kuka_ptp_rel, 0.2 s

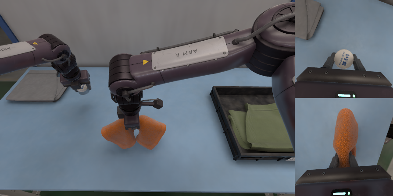R joints 108 3 -109 98 -70 7 89, 433 56 158, 14 1 -99, -98 -11 -14, 27. L joints 104 41 -121 75 -59 2 -42, 647 323 131, 31 7 -95, 22 -98 0, 54. Torso joints 760. Base. Head 0 49. Camera 135 2 648, 66 0 -76, 0 -100 0

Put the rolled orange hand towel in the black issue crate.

R: PTP_REL {A1 1.87, A2 1.75, A3 0.50, A4 1.78, A5 -0.16, A6 1.34, A7 -1.84}
R: GRIP(25.3)
L: PTP_REL {A1 0.26, A2 0.19, A3 0.22, A4 1.24, A5 -0.34, A6 -0.45, A7 0.52}
L: GRIP(50.8)
